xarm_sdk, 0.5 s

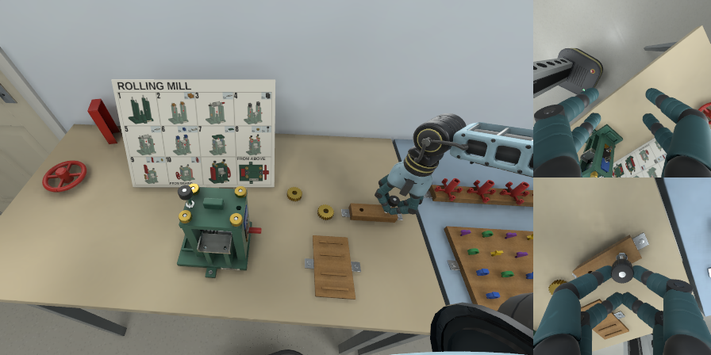R 380 -420 930, -5 7 -100, -77 -64 0, 19, tips 19 -17 130, 19 18 131, -19 6 127, -19 -6 127. L 335 398 1129, -1 -1 -100, 87 50 -1, 56, tips 19 36 131, 19 -36 131, -19 -36 131, -19 36 131. Base. Camera 125 -21 1486, 60 -17 -78, -28 -96 0
right.set_servo_cartesian([380.0, -419.5, 929.9, -179.8, 5.1, -50.0])
right.set_gripper_position(141)
right.move_thumb(18.8, -16.9, 130.3)
right.move_index(18.6, 17.8, 130.8)
right.move_middle(-18.6, 5.7, 126.5)
right.move_ring(-18.6, -5.7, 126.6)
left.set_servo_cartesian([334.7, 397.9, 1128.5, -179.5, 0.1, 119.8])
left.set_gripper_position(426)
left.move_thumb(18.8, 36.0, 130.7)
left.move_index(18.6, -36.2, 130.8)
left.move_middle(-18.6, -36.4, 131.2)
left.move_ring(-18.6, 35.7, 130.9)
base.move(0.0, 0.0, 0.0)

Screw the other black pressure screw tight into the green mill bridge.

right.set_servo_cartesian([383.8, -392.5, 1010.5, -178.9, 3.7, -28.9])
right.set_gripper_position(27)
right.move_thumb(18.8, -1.8, 124.5)
right.move_index(18.6, -6.3, 120.5)
right.move_middle(-18.6, -4.7, 121.3)
right.move_ring(-18.6, 4.7, 121.1)
left.set_servo_cartesian([334.4, 398.1, 1128.5, -179.5, 0.1, 119.8])
left.set_gripper_position(429)
left.move_thumb(18.8, 36.2, 130.7)
left.move_index(18.6, -36.5, 130.9)
left.move_middle(-18.6, -36.5, 130.9)
left.move_ring(-18.6, 36.6, 130.8)
